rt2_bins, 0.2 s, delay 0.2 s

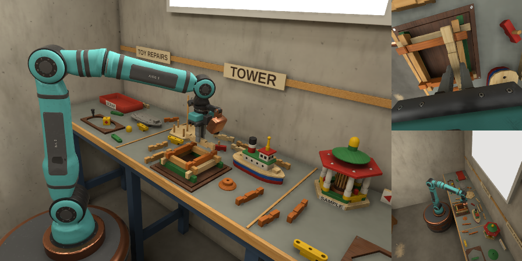R 603 -121 126, -1 1 -100, 91 41 -1, 15. Base. Camera 155 -1129 636, 36 85 -40, 93 -38 4

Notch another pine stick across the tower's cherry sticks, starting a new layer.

0 129 128 128 128 128 128 255 128 128 128
